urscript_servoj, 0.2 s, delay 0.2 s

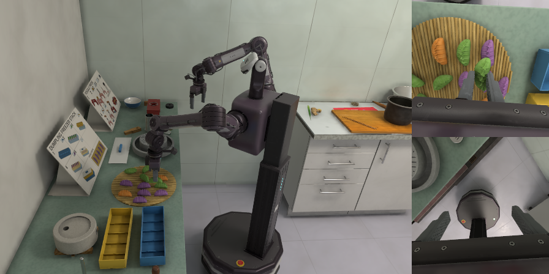R joints 162 7 -143 108 -31 58 -172, 439 -62 243, 0 0 -100, 0 -100 0, 110. L joints 23 127 -39 119 -63 24 141, 292 504 102, 0 0 -100, -58 81 0, 20. Torso joints 645. Base. Camera -536 1469 1055, 44 -75 -50, -84 -54 6
servoj([2.8273, 0.1184, -2.4886, 1.8784, -0.5468, 1.0093, -3.0097]) # right
rq_move(0) # right
servoj([0.3995, 2.2194, -0.6797, 2.0832, -1.1050, 0.4175, 2.4565]) # left
rq_move(209) # left
set_torso([0.645])
set_base([0.000, 0.000, 0.0000])

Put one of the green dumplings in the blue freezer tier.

servoj([2.8263, 0.1179, -2.4892, 1.8781, -0.5466, 1.0077, -3.0100]) # right
servoj([0.4730, 2.3279, -0.9979, 1.8916, -0.9971, 0.5034, 2.1899]) # left
rq_move(210) # left
set_base([0.000, 0.000, -0.0002])
